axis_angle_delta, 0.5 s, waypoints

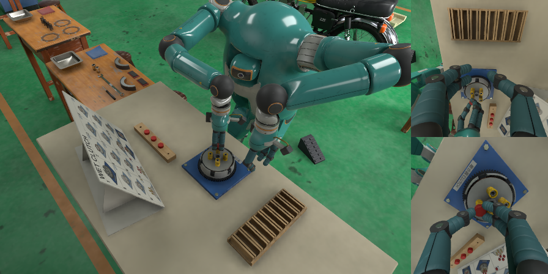R 402 157 109, 5 4 -100, 71 70 7, 10, tips 0 -15 144, 12 13 146, -12 12 146. L 427 348 205, -1 1 -100, 100 -1 -1, 27, tips 0 23 145, 12 -22 146, -12 -22 146. Base. Camera 882 630 848, -46 -52 -72, -76 65 1

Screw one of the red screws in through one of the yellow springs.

right position: -0.2 0.2 -0.2; rotation: 0.00 0.00 -1.00 68.3; gripper: 0.0; thumb: 0.0 1.9 -0.8; index: 0.0 -1.6 -0.7; middle: 0.0 -1.4 -0.6
left position: 0.0 0.0 0.0; gripper: 2.8; thumb: 0.0 0.1 0.0; index: 0.0 -0.1 0.0; middle: 0.0 0.0 0.0
base: 0.0 0.0 0.0
